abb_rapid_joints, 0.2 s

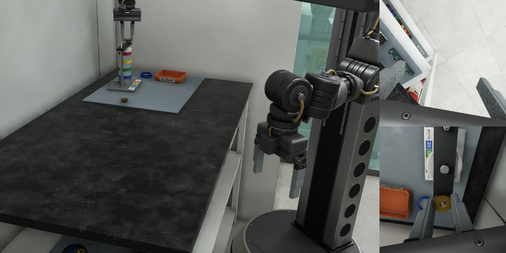R joints 93 63 -133 55 -56 23 -159, 455 -700 986, 0 0 -100, 93 -38 0, 26. L joints 25 2 20 78 -28 -103 9, 549 347 880, 0 0 -100, 0 100 0, 110. Torso joints 900. Base. Camera 1145 935 1348, -49 -78 -39, -86 51 4
T_ROB_R: MoveAbsJ [92.8,62.6,-132.7,54.8,-56.0,22.9,-159.0], vmax, fine, tool0;
T_ROB_R: g_MoveTo 25.6;
T_ROB_L: MoveAbsJ [24.6,2.0,19.5,77.8,-28.4,-103.3,9.1], vmax, fine, tool0;
T_ROB_L: g_MoveTo 110.0;
Set_torso [899.9];
Set_base [0.0,0.0,0.0];

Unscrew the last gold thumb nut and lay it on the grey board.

T_ROB_R: MoveAbsJ [92.9,62.5,-132.8,54.7,-56.2,23.1,-159.1], vmax, fine, tool0;
T_ROB_R: g_MoveTo 36.6;
